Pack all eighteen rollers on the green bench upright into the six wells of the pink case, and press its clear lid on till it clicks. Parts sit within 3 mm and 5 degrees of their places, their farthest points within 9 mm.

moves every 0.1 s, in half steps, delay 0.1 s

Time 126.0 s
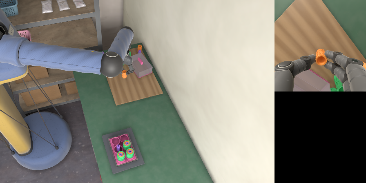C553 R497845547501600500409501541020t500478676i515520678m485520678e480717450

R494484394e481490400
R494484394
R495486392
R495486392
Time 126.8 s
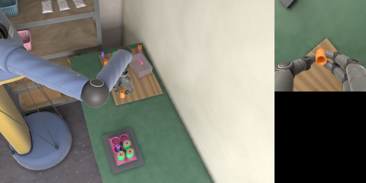C553 R496840499501600500409500541020t500478676i515520678m485520678e466711405

R494484394
R495484392
R495484392
R494484394500500500500e436498417
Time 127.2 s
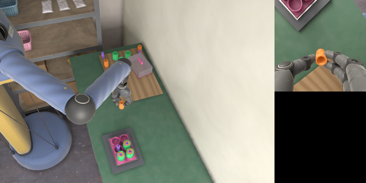C553 R496837475500600500409500541020t500478676i515520678m485520678e453711384

R494484394e434496420
R495484392e432502426
R495484392e432500431
R495484392
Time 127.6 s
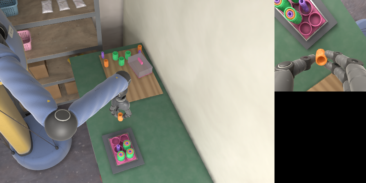C553 R495834450500600501409500541020t500478676i515520678m485520678e437710367

R497484393
R496486395
R495486396
R495490408
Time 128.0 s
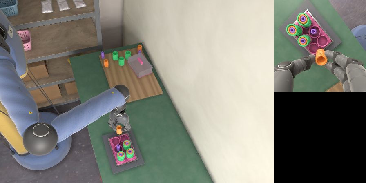C553 R494832426500600501409500541020t500478676i515520678m485520678e422712354

R495496422
R495508443
R497516463
R497512482
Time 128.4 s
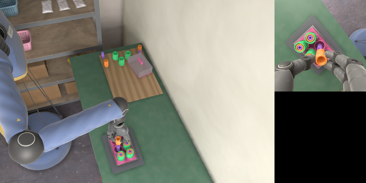C553 R494834413500600501409500541020t500478676i515520678m485520678e414714349

hold
hold
hold
R499504502499500502500
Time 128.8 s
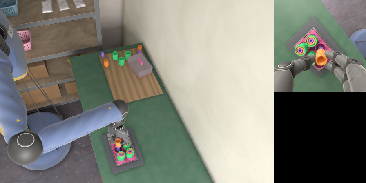C553 R494834412500600500409500541020t500478676i515520678m485520678e413714349

R501514503498500503500
R499520502
R499524502
R496530502500500500500
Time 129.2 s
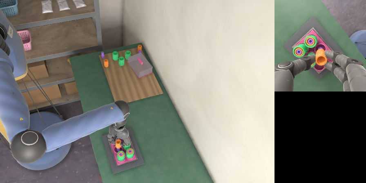C553 R495839412498600499409499541020t500478676i515520678m485520678e416714351

R495536501
R497536501
R497536501
R497530501e512500507
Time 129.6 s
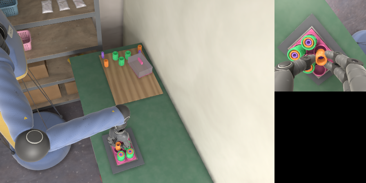C553 R494848412498600499409498541020t500478676i515520678m485520678e419716353

R496522500e509500505
R497512501e509502505
R498508503e507502504
hold
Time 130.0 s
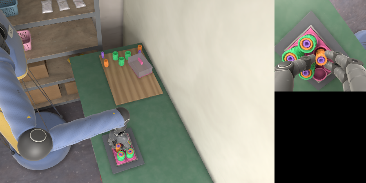C553 R494852412498600499409499541020t500478676i515520678m485520678e421716354

hold
hold
R497500501500498500500t500511496i500491497m500492497
R496500500500496500500t500499500i500499500m500499500
R496500500500500500500t500498500i500501500m500501500
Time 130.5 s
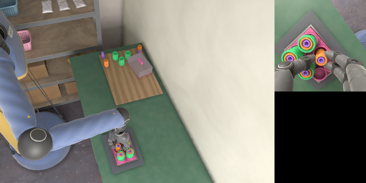C553 R494852412498600499409499540021t500477676i515521678m485521678e421715353

Rt500498500i500503500m500503500
R497498501500500500500t500498500i500504500m500504500
R497492501500498500500t500493500i500509500m500509500
R497476501501498498500t500486500i500515500m500514500
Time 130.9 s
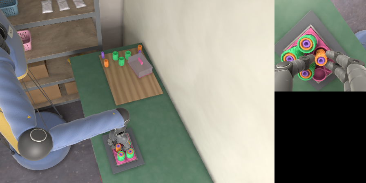C553 R494853412498600500409498540028t500474676i515524678m485524678e420716353

R497460505t500489500i500511500
R494446522499500497500
R493444543499500497500
R493460573
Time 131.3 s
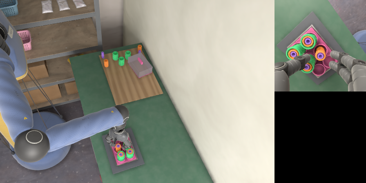C553 R494844415500600500408500540052t500462676i515536678m485537678e418714352

R490480599500498500500
R488494609e565492544
R488496609e564490548
R489496608502498501500e561492553
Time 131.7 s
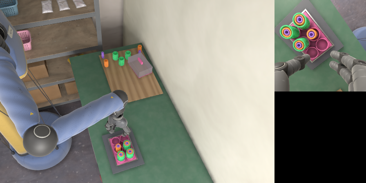C553 R492840436500600500408501539053t500462676i515537678m485537678e431712361

R487498607e564496557
R487496607500498500500e565498563
R486496608e565500567
R486498608e563500570
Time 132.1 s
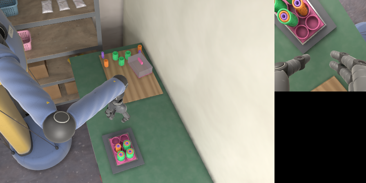C553 R490840460500600500407500538053t500462676i515537678m485537678e446711375

R488498609502498501500e560502571
R489496608e556504574
R487496607e555502575
R487496607500498500500e554502581
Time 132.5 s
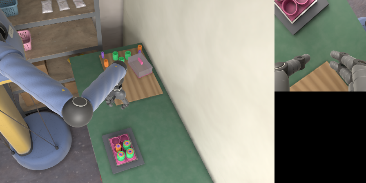C553 R488841484500600500407500537053t500462676i515537678m485537678e459711393

R488496609e552504588
R486500608e548508587
R489496608501498498500e543504587
R487496607e539508587
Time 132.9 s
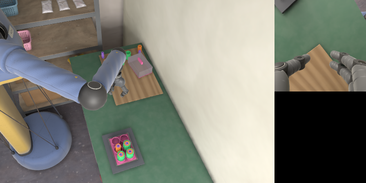C553 R486840508500600499407500536053t500462676i515537678m485537678e471711414

R487496607e537510590
R487498607502498501500e533510592
R488496609e529506595
R486498608e526510600
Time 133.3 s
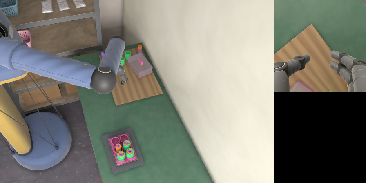C553 R484840531500600500406500535053t500462676i515537678m485537678e478713436

R487496607501498498500e522512600
R487496607e517508599
R487498607
R488496609500498500500
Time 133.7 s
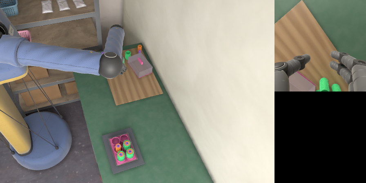C553 R481840555500600500406500534053t500462676i515537678m485537678e482714459

R489496608
R489498608e497508598
R487498607501498498500e495506597
R487498607e491510600
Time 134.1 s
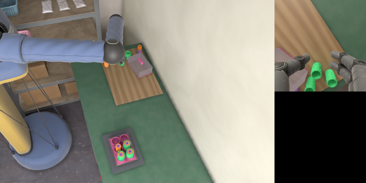C553 R479840579499600499406499533053t500462676i515537678m485537678e481715483

R487502599501498498500e486514592
R490498590e485508582
R490508575
R490520555
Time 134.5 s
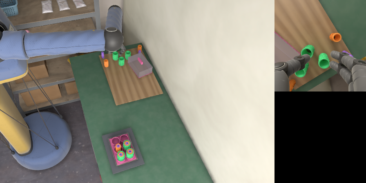C553 R477841600500600500405500532053t500462676i515537678m485537678e478718502

R496518537
R497514517
hold
hold
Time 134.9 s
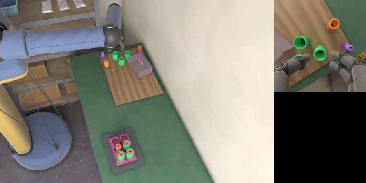C553 R477845607500600500405500532053t500462676i515537678m485537678e477720506

hold
R497512501
R497528501t500503500i500497500m500498500
R497534501t500502500i500498500
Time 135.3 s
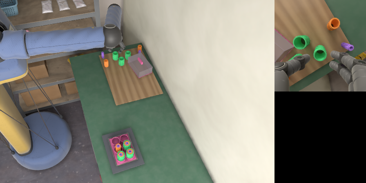C553 R477847607500600500405500532053t500462676i515537678m485537678e477722507

R499530502t500504499i500496499m500497499
R499522502t500500501i500500499m500499500
R497512501i500501500
Rt500499501
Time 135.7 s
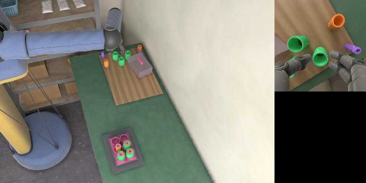C553 R477854607500600500405500532048t500464677i515534677m485535678e476726507

hold
R497498501
hold
hold
